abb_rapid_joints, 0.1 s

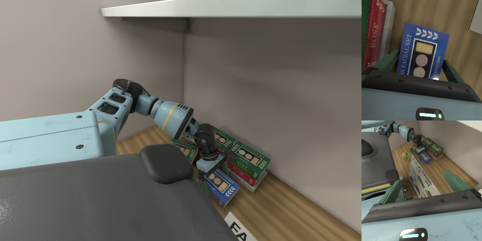R joints 90 72 -1 131 -40 86 3, 247 -234 490, 22 78 -58, 96 -26 1, 110. L joints 102 69 -107 117 -89 48 -37, 407 260 32, 7 -42 -90, -98 -18 1, 110. Torso joints 450. Base. Head 59 37. Camera 133 75 559, 41 69 -60, 86 -51 0
T_ROB_R: MoveAbsJ [90.1,72.2,-1.3,130.9,-40.3,86.0,3.4], vmax, fine, tool0;
T_ROB_R: g_MoveTo 110.0;
T_ROB_L: MoveAbsJ [102.5,68.9,-106.9,117.1,-88.7,48.2,-36.7], vmax, fine, tool0;
T_ROB_L: g_MoveTo 109.5;
Set_torso [450.2];
Set_base [0.0,0.0,0.0];
Set_head [59.4,36.7];

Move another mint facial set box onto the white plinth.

T_ROB_R: MoveAbsJ [90.2,72.2,-1.4,130.9,-40.3,86.0,3.5], vmax, fine, tool0;
T_ROB_L: MoveAbsJ [105.7,71.8,-104.3,120.2,-88.1,51.8,-30.5], vmax, fine, tool0;
